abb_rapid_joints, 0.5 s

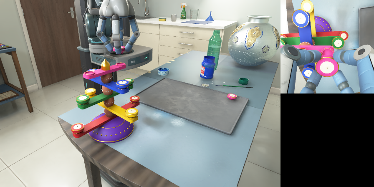R joints 80 -55 7 96 0 77 -67, 410 -313 308, 0 0 -100, 74 68 0, 36, tips 0 -28 157, 28 0 157, 0 27 157, -28 0 157. Torso joints 580. Base. Camera 911 -747 458, -61 65 -45, 73 68 -1
MoveAbsJ [79.8,-54.6,6.7,95.9,-0.4,77.3,-67.3], vmax, fine, tool0;
g_MoveTo 36.3;
Set_thumb [0.0,-27.9,156.8];
Set_index [27.6,0.0,156.9];
Set_middle [0.0,27.4,157.3];
Set_ring [-27.8,0.0,157.4];
Set_torso [579.8];
Set_base [0.0,0.0,0.0];

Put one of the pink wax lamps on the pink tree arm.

MoveAbsJ [83.9,-59.9,10.2,100.0,-0.2,69.8,-66.3], vmax, fine, tool0;
g_MoveTo 21.3;
Set_thumb [0.0,-20.9,154.4];
Set_index [16.4,0.0,152.4];
Set_middle [0.0,15.2,152.0];
Set_ring [-15.7,0.0,152.8];
Set_base [0.3,0.0,0.0];
